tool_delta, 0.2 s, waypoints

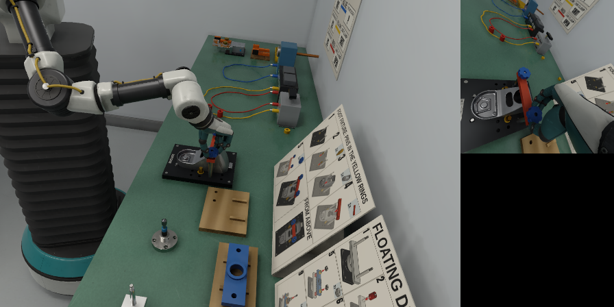R 5 578 797, 0 100 -1, 72 1 69, 28, tips 12 25 124, 25 68 125, 6 68 125, -10 40 61, -21 40 55. Base. Camera 1511, 6 59 81, 100 -10 0

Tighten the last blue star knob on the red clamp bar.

R500500500499501618486t508542480i496478492m499479491r500501497l500502496 B500500500
